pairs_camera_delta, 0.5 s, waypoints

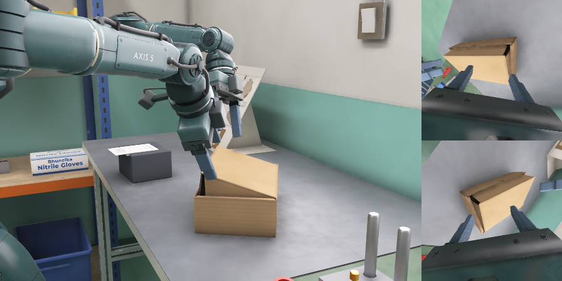R 3 26 821, 25 69 68, 9 -72 69, 80. L 36 -26 1003, 10 97 -21, 53 13 84, 80. Base. Camera 358, -1 -97 -22

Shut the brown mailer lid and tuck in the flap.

R: position x=+2 y=+23 z=+18 rotation rx=+1.0 ry=+0.1 rz=+1.6 | L: position x=-2 y=+23 z=+13 rotation rx=-9.4 ry=-20.1 rz=+7.2 grip=+1
